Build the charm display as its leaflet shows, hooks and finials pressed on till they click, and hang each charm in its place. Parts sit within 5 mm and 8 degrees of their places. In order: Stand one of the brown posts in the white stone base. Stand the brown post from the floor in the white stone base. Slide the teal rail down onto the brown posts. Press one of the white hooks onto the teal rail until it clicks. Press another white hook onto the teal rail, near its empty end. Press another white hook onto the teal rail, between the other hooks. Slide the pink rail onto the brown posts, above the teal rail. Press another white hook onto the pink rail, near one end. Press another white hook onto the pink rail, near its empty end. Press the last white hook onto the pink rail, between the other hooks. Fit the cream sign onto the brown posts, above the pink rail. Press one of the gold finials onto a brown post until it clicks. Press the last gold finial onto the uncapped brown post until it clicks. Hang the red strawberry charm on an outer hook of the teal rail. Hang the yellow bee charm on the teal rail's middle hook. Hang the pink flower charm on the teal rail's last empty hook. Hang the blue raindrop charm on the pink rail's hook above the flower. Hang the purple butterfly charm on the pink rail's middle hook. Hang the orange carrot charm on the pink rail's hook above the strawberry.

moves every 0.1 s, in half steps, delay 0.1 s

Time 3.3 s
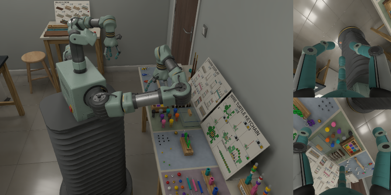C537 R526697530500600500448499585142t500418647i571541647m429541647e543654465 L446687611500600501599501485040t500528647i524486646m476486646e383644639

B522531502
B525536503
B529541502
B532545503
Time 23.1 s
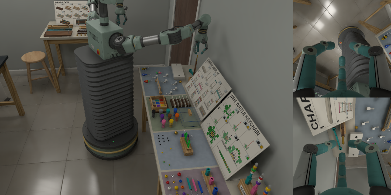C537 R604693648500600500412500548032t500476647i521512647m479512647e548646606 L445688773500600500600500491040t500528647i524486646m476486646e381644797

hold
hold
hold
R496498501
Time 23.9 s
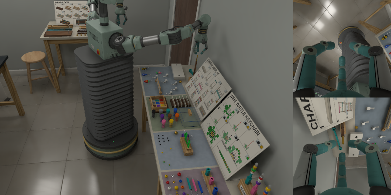C537 R603693648500600500412500548032t500476647i521512647m479512647e548646606 L445688773500600500600500491040t500528647i524486646m476486646e381644797

hold
hold
hold
R496516501
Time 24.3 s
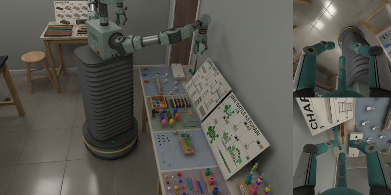C537 R603693648500600500412500548032t500476647i521512647m479512647e548646606 L445688773500600500600500491040t500528647i524486646m476486646e381644797

R494536502
R494558502
R496570501
R497576500500500500500
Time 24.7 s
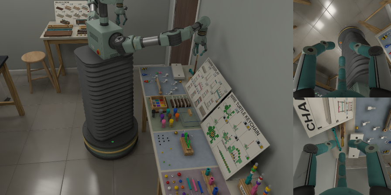C537 R603699649500600500412500548032t500476647i521512647m479512647e549651604 L445688773500600500600500491040t500528647i524486646m476486646e381644797

R496576498
R496566498
R497548500
R497528500
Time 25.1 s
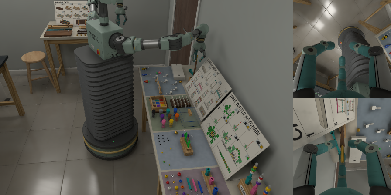C537 R603712649500600500412500548032t500476647i521512647m479512647e550658602 L445688773500600500600500491040t500528647i524486646m476486646e381644797

hold
hold
hold
Rt500504500i496498500m504497500
Rt500505500i495497500m505497500
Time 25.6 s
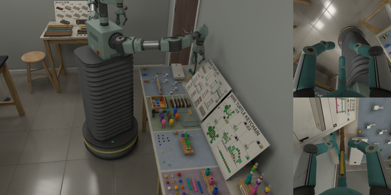C537 R603715649500600500412500548032t500476647i521512647m479512647e550659602 L445688773500600500600500491040t500528647i524486646m476486646e381644797

Rt500505500i495497500m505497500
Rt500505500i495497500m505497500
Rt500505500i495497500m505497500
Rt500505500i495497500m506497500
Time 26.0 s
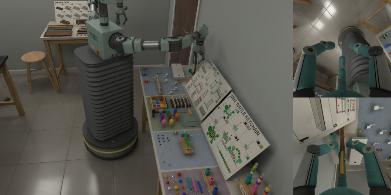C537 R603715649500600500412500548018t500483647i515509647m485508647e550659602 L445688773500600500600500491040t500528647i524486646m476486646e381644797

Rt500505500i495497499m506497499
Rt500505500i495497499m506497499
Rt500501500i498499499m502499499
Rt500504497i493496496m507496496
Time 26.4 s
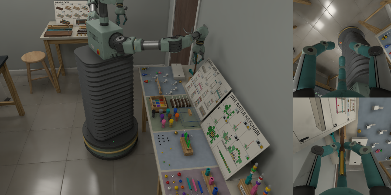C537 R603714649500600500412500548009t500487647i511506647m490506647e550659602 L445688773500600500600500491040t500528647i524486646m476486646e381644797

Rt500508495i488493493m512493493
Rt500511494i486492491m514492491
hold
hold
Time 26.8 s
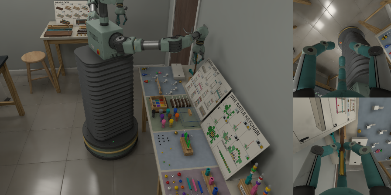C537 R603715649500600500412500548007t500488646i510506646m491505646e550659602 L445688773500600500600500491040t500528647i524486646m476486646e381644797

R496476498i487493492
R496452498
R497432500
R494430502
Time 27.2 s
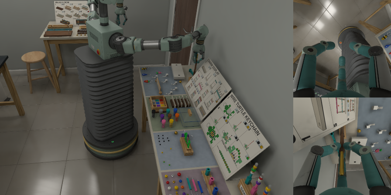C537 R603712649500600500412500548006t500488646i510506646m491505646e549657602 L445688773500600500600500491040t500528647i524486646m476486646e381644797

R482438516500498500500
R467446532500494500500
R442456553498490501500
R422462566498488501500
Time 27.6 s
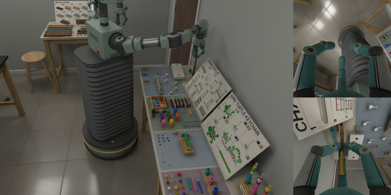C537 R601701651500600500412500547006t500488646i510506646m491505646e549651603 L445688773500600500600500491040t500528647i524486646m476486646e381644797

R406472575500486500500
R401482574500488500500
R411500564500488500500
R427512550500490500500
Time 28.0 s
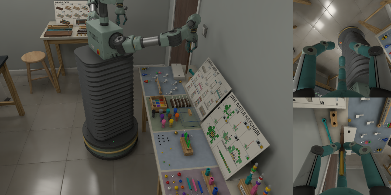C537 R585696664500600500408501539006t500488646i510506646m491505646e548648605 L445688773500600500600500491040t500528647i524486646m476486646e381644797

R451530532
R473536518501496502500
R488528507501498502500
R496514501
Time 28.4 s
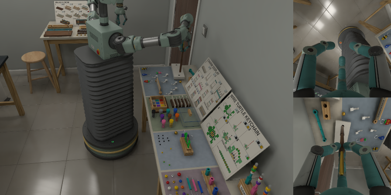C537 R577700669501600499407501536006t500488646i510506646m491505646e549651605 L445688773500600500600500491040t500528647i524486646m476486646e381644797

hold
hold
hold
R498506497
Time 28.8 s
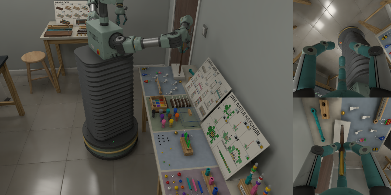C537 R577702670500600500406500535006t500488646i510506646m491505646e549652605 L445688773500600500600500491040t500528647i524486646m476486646e381644797

R498512497502500499500
R498516497
R498516497
R498514497
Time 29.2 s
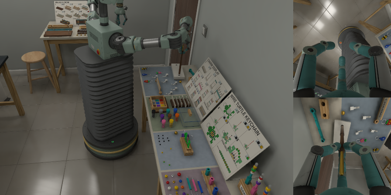C537 R577705670500600500406500535006t500488646i510506646m491505646e549654604 L445688773500600500600500491040t500528647i524486646m476486646e381644797

R498514497
R499512498
R499512498
R497508500
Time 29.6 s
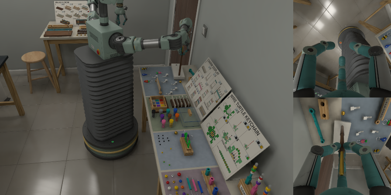C537 R577708669500600500406500535006t500488646i510506646m491505646e550655604 L445688773500600500600500491040t500528647i524486646m476486646e381644797

hold
hold
hold
R499508498
R499520498i488492493m512492493
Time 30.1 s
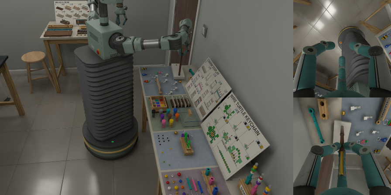C537 R577709669501600500406500535006t500488646i510506646m491505646e550656604 L445688773500600500600500491040t500528647i524486646m476486646e381644797

R499526498
R499524498
R499518498
R499514498
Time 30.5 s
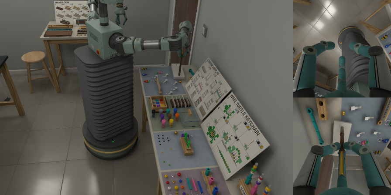C537 R577713670500600500406500535007t500488646i510505646m491505646e550658604 L445688773500600500600500491040t500528647i524486646m476486646e381644797

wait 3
Rt500508496i490494494m509494494
Rt500503498i497498498m503498498
Rt500499500i501500500m499500500
Rt500498500i502501500m498501500
Rt500497500i503502500m497501500
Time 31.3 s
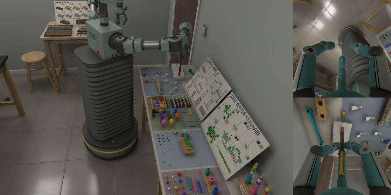C537 R577714670500600500406500535010t500486646i512506647m490506647e550659604 L445688773500600500600500491040t500528647i524486646m476486646e381644797

Rt500496500i503502500m497502500
R497500500t500491500i508505500m491506500
hold
hold
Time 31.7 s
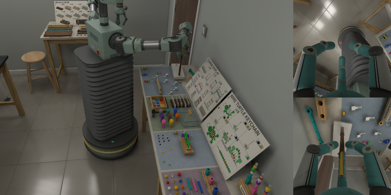C537 R577715670500600500406500535023t500479646i517509646m484509647e550659604 L445688773500600500600500491040t500528647i524486646m476486646e381644797

hold
Ri501501500
R498496497
hold
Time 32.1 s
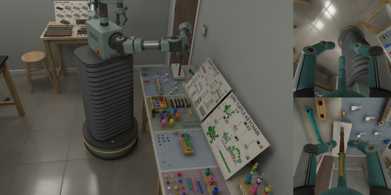C537 R577715670500600500406500535031t500476646i521512646m480512647e550659604 L445688773500600500600500491040t500528647i524486646m476486646e381644797

hold
R499498498
L499498498500496500500
L499498498500476500500
L499498498500452500500
L498496497500420500500
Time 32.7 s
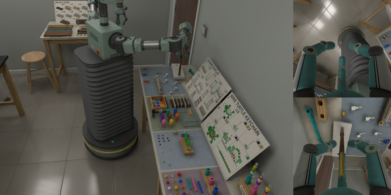C537 R577715669501600500406500535031t500476646i521512646m480512647e550659604 L445688773500600500600500494040t500528647i524486646m476486646e381644797

L498498497500398500500
L497498500500380500500
L497498500500372500500
L497498500500368500500
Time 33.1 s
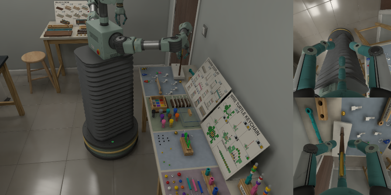C537 R577715669501600500406500535031t500476646i521512646m480512647e550659604 L445688773500600500585500553040t500528647i524486646m476486646e382646798

L499498498500368500500e507504502
L499498498500368500500
L499498498501370502500
L498498497500382500500
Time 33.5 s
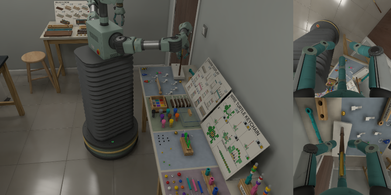C537 R577715670501600500406500535031t500476646i521512646m480512647e550659604 L445688773500600499524501597040t500528647i524486646m476486646e382648798

L499498498500400500500
L499498498500422500500
L499496498500442500500
L498498497500466500500
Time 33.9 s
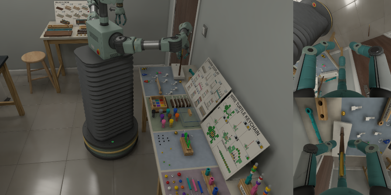C537 R577715669500600500406500535031t500476646i521512646m480512647e550659604 L445688773500600499467501595040t500528647i524486646m476486646e383649799

L499496498500484500500
hold
hold
L499498498
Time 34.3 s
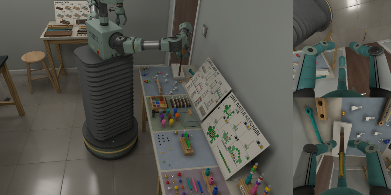C537 R577715669501600500406500535031t500476646i521512646m480512647e550659604 L445687773500600499457501590040t500528647i524486646m476486646e383649799

hold
hold
hold
L497500500
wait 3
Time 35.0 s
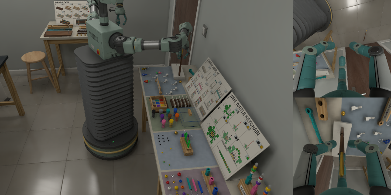C537 R577715669501600500406500535031t500476646i521512646m480512647e550659604 L445688773500600499458501591040t500528647i524486646m476486646e383649799

R499470498 L494526515
R499442498 L490556533
R497414500 L482588553
R494406499 L480602563502500499500
R492402499 L479612568
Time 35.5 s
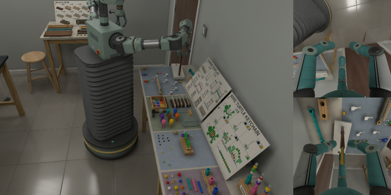C537 R577706669501600501406500535031t500476646i521512646m480512647e549653604 L444698779500600499458501591040t500528647i524486646m476486646e377657799

R485400494 L479614568
R463400480 L480614567
R439402468 L478614564
R420404460 L476616558
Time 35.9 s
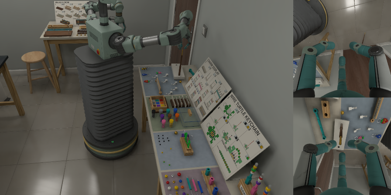C537 R574689668501600501406500535031t500476646i521512646m480512647e546644602 L441717791500600499458501591040t500528647i524486646m476486646e370666798

R412406456 L474618555
R412406456 L470622547
R412408456500500503500 L470624543502498499500e488524497
R413406458 L466626535
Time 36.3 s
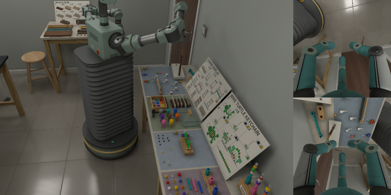C537 R559674661501600501406501535031t500476646i521512646m480512647e541636595 L436738800500600499458500591040t500528647i524486646m476486646e366672797

R412406456 L463624528502496499500
R412406456 L460626520502496499500
R412408456e451442474 L457626512502494499500
R420416460e446440478 L458626507
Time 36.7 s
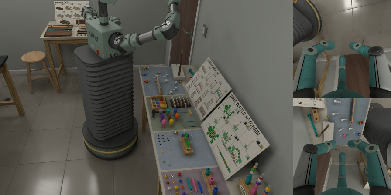C537 R547660655500600501406500535031t500476646i521512646m480512647e536629590 L431757805500600500456500590040t500528647i524486646m476486646e365674796

R430428467 L456626501502494499500e516528505
R455452476 L456626495
R478474487498500501500 L458626491502494499500
L462626483500494500500
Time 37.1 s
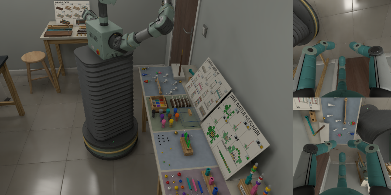C537 R534647649500600501406500535031t500476646i521512646m480512647e528620586 L423782805500600500453500588040t500528647i524486646m476486646e368681797

L465626474500494500500
L467624462500494500500
L471622454502494499500
L475620446502494499500
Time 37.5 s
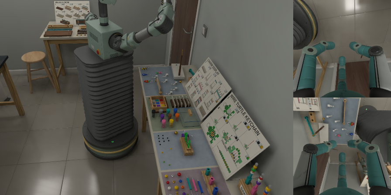C537 R534647648500600500406500535031t500476646i521512646m480512647e528620586 L417804801500600500450500587040t500528647i524486646m476486646e374691797

L479618438502494499500e546582488
L483614430500494500500
R499500498 L488610424500494500500
L489608418500494500500
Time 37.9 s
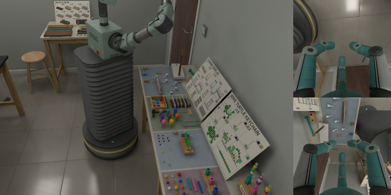C537 R534647648500600500406500535031t500476646i521512646m480512647e528620586 L414822792500600500447500585040t500528647i524486646m476486646e380701796

L490606417502492499500
L491596424
L494580435502494499500
L496550458
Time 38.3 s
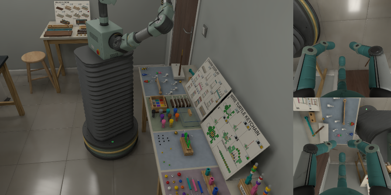C537 R534647648500600500406500535031t500476646i521512646m480512647e528620586 L413842778500600500444500583040t500528647i524486646m476486646e384721787

L498524477
hold
hold
hold
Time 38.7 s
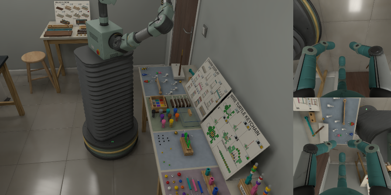C537 R534647648500600500406500535031t500476646i521512646m480512647e528620586 L412847774500600500443500582040t500528647i524486646m476486646e385724785

hold
hold
L500496503
hold
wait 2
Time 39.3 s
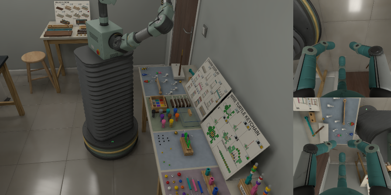C537 R534647648500600500406500535031t500476646i521512646m480512647e528620586 L412847774500600500443500582040t500528647i524486646m476486646e385724785

hold
B501503499
B503511495
B507522490
B512534484
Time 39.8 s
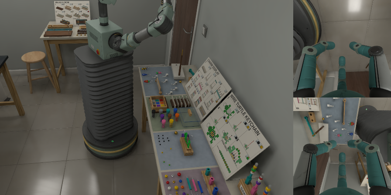C537 R534647648500600501407499536031t500476646i521512646m480512647e527620587 L413846776500600501444499583040t500528647i524486646m476486646e385724787

B516545480
B518554475
B521561473
B523565470
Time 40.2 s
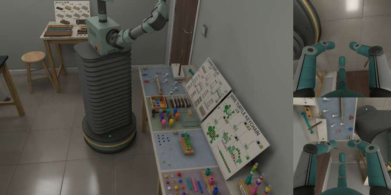C537 R526647665500600500409500542031t500476646i521512646m480512647e515620604 L415847800500600500449500586040t500528647i524486646m476486646e388724813

B523566470
B523565470
B522562471
B520557473
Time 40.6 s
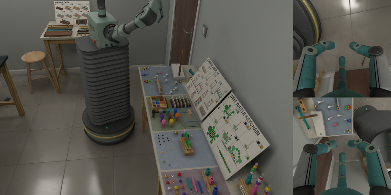C537 R519647683500600500413500550031t500476646i521512646m480512647e503620622 L419847827500600500457500590040t500528647i524486646m476486646e394724842

B517550477
R498498491 B514541482
B510529487
B505516492
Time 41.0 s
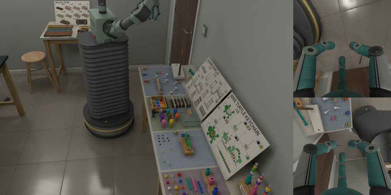C537 R515647696500600500416500554031t500476646i521512646m480512647e495620635 L424847844500600500462500592040t500528647i524486646m476486646e399724861

B503508496
B507509492
B515518484
B525530474
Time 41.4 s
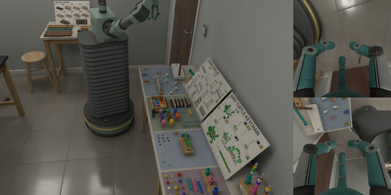C537 R515647695500600501418500557031t500476646i521512646m480512647e494620639 L427846848501600501464499593040t500528647i524486646m476486646e403724866

B533540468
B539546462
B542549458
B543550456
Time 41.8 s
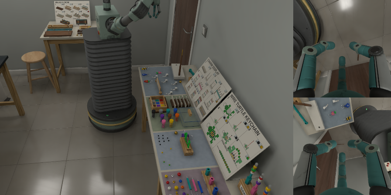C537 R519647710500600499424500565031t500476646i521512646m480512647e492620653 L447847869500600500474500597040t500528647i524486646m476486646e424724888

B542549457
B538545461
B532538467
B524529475
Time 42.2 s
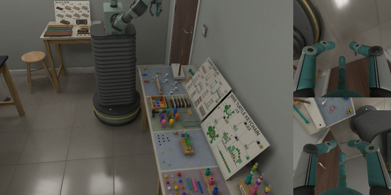C537 R523647719500600500431500572031t500476646i521512646m480512647e490620663 L467847884500600500484500599040t500528647i524486646m476486646e444724904

B516519484
L496494495 B508509493
B507504496
B513506493
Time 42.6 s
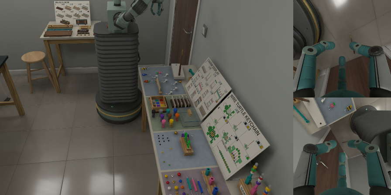C537 R525647723500600500433500575031t500476646i521512646m480512647e490620669 L476847890500600500488500599040t500528647i524486646m476486646e456724913

B525511486
B535516481
B544520476
B550524473
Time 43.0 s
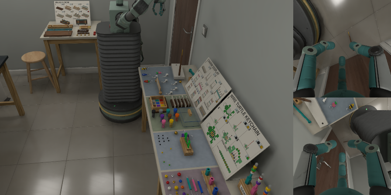C537 R534647725500600500437500578031t500476646i521512646m480512647e497620675 L493846895501600500493500600040t500528647i524486646m476486646e475724919

B556525469
B558526468
B559526467
B558526468
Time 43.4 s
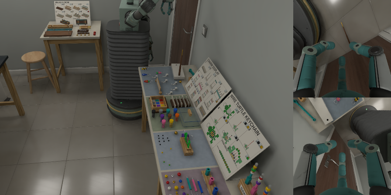C537 R550647729500600500444500583031t500476646i521512646m480512647e509620682 L524847902500600500501500600040t500528647i524486646m476486646e508724927

B556525469
B550523472
B543520476
B535516481
